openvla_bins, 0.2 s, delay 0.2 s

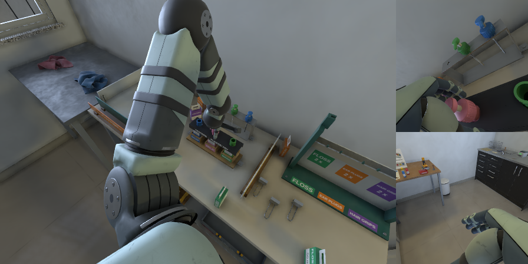R 550 256 34, 68 38 63, -6 89 -46, 81, tips 13 -10 103, 18 89 104, 3 90 105, -11 90 102. L 76 -4 746, -1 65 76, -16 75 -65, 54, tips 13 -6 105, 18 -72 106, 4 -73 106, -10 -73 102. Base. Head 58 50. Camera 1515, 0 -64 -77

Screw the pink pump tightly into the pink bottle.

128 128 128 128 128 128 255 128 128 128 128 128 128 128 128 128 128 128 128 128 128 128 129 119 118 128 128 126 128 128 130 128 128 131 128 128 131 128 128 128 128 128 128
